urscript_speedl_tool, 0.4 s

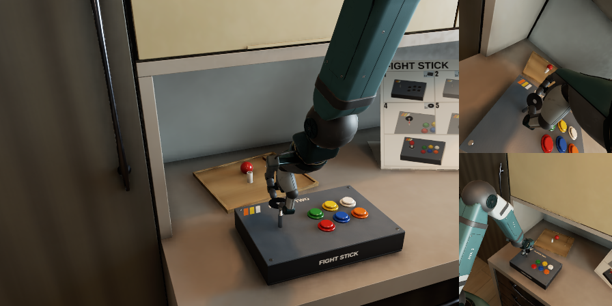R 75 422 659, -10 99 -3, -27 0 96, 19, tips 17 23 107, 17 69 108, 6 45 64. Camera 519, -2 42 91, 100 4 0

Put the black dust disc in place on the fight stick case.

speedl(in_tool([-0.004, -0.015, 0.007, 0.00, 0.00, 0.00]), a=5)
rq_move(246)
set_thumb([0.000, 0.000, 0.000])
set_index([0.000, 0.000, 0.000])
set_middle([0.000, 0.000, 0.000])
